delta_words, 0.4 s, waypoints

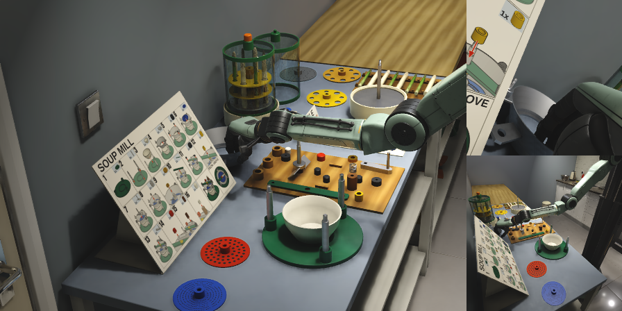R -47 1018 1808, -19 93 32, -48 -37 79, 11, tips 20 40 148, 30 71 150, 8 70 150, -14 48 80. Base. Camera 1059, -3 49 87, 100 6 0

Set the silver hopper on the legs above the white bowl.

R left 1 down 3 away 1 close 10t500506500i500493500m500499500r500500499 B500500500
